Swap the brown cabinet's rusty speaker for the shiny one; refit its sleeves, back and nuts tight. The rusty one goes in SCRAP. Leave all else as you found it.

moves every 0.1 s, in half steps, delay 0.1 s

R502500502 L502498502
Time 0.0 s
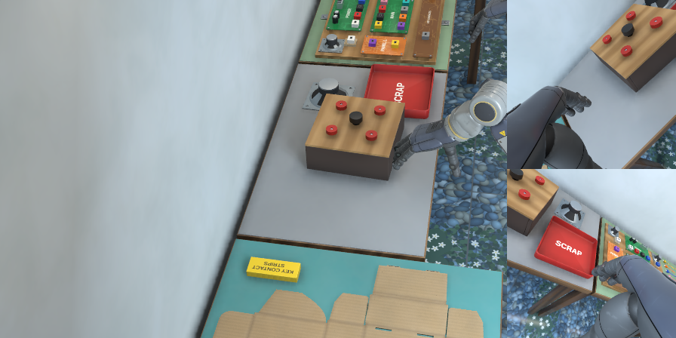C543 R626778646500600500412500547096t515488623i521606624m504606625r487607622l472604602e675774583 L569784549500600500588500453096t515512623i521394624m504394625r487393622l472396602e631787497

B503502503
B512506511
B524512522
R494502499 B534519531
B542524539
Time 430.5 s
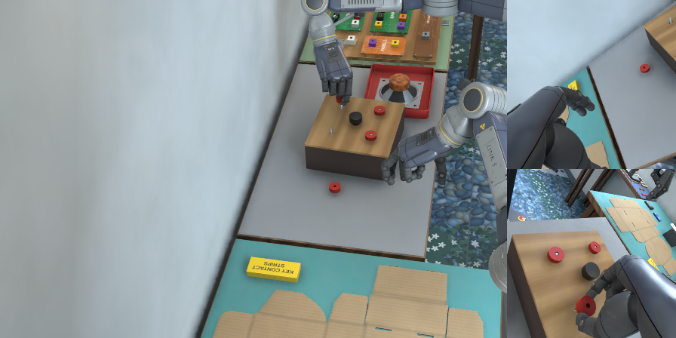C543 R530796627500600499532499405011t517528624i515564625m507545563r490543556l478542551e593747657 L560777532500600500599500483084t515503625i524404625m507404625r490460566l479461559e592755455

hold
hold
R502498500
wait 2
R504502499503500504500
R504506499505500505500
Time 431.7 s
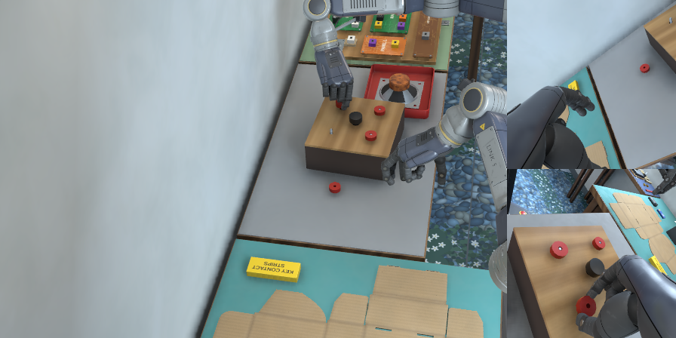C543 R530799627498600501532502405011t516528624i515564625m507545563r490543556l478542551e594749658 L560777532500600500599500483084t515503625i524404625m507404625r490460566l479461559e592755455

hold
R502502500t500513496i502488496
R502506502497502496500t500514496i502486496
R502506502497516496500t501514496
R502502500500536500500
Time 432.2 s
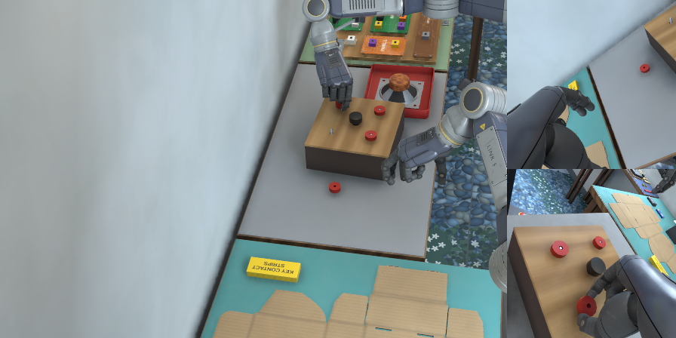C543 R530800627500600500529500404011t515528624i515564625m507545563r490543556l478542551e594750657 L560777532500600500599500483084t515503625i524404625m507404625r490460566l479461559e592755455

R502500500500566500500e556512565
R502500500500594500500
R502500502500604500500
R502500502498602502500e573490560
R502500500498592502500e555460545
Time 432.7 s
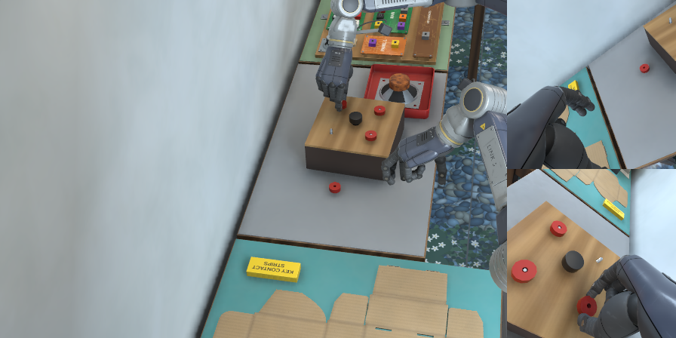C543 R530800627500600501455501411011t514529624i515564625m507545563r490543556l478542551e609753674 L560777532500600500599500483084t515503625i524404625m507404625r490460566l479461559e592755455

R502500500498582502500
R502500500498576500500
R500500500498570500500e502440502
R500500500500568500500e491426491
R502500500500566500500
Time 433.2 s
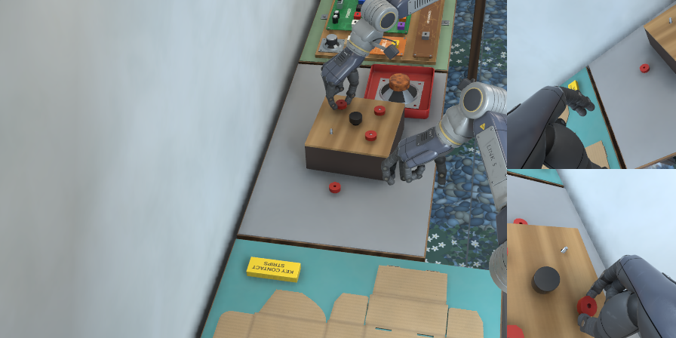C543 R530800627499600500406499465011t514529624i515564625m507545563r490543556l478542551e618740681 L560777532500600500599500483084t515503625i524404625m507404625r490460566l479461559e592755455

R502500500498570498500
R502500500498578500500e461474469
R502500500500584500500
R502500500500594500500e436492446
R502500500498604500500
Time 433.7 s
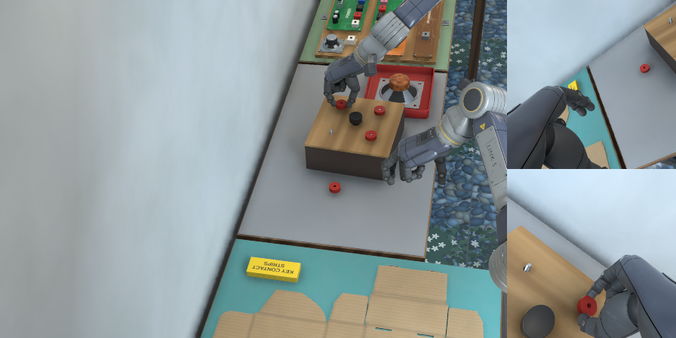C543 R530800627500600500407500536011t514529624i515564625m507545563r490543556l478542551e610729674 L560777532500600500599500483084t515503625i524404625m507404625r490460566l479461559e592755455

R502500500500608500500t504513497e427510423
R502500500500606500500
R502500500500586500500e450516434
R504500497500558498500t502511497i501490497
R504500497498518498500t501504499i501497499
